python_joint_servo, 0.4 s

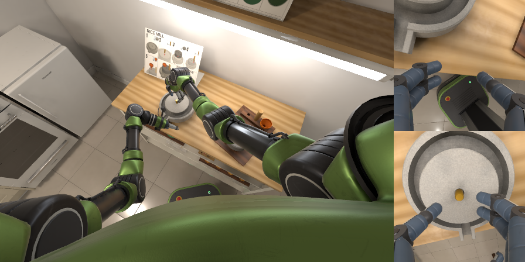R joints -17 38 45 19 -48 150, 703 -1 131, -2 -1 -100, -77 -64 2, 48, tips 0 -33 145, 12 32 147, -12 32 146. L joints -3 10 79 59 -102 57, 511 51 114, 13 -43 -89, -57 -77 29, 50, tips 0 34 146, 12 -33 146, -12 -33 146. Torso joints 784. Base. Camera 93 -11 947, 40 -8 -91, -20 -98 0
right.servo_j([-0.302, 0.665, 0.789, 0.327, -0.842, 2.610])
right.gripper.move(0.048)
right.move_thumb(0.000, -0.033, 0.145)
right.move_index(0.012, 0.032, 0.147)
right.move_middle(-0.012, 0.032, 0.146)
left.servo_j([-0.045, 0.167, 1.373, 1.027, -1.787, 1.001])
left.gripper.move(0.050)
left.move_thumb(0.000, 0.034, 0.146)
left.move_index(0.012, -0.033, 0.146)
left.move_middle(-0.012, -0.033, 0.146)
torso.move(0.784)
base.move(0.000, 0.000, 0.000)

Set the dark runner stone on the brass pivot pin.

right.servo_j([-0.302, 0.656, 0.836, 0.315, -0.882, 2.626])
right.gripper.move(0.050)
right.move_thumb(0.000, -0.034, 0.145)
right.move_index(0.012, 0.033, 0.147)
right.move_middle(-0.012, 0.033, 0.146)
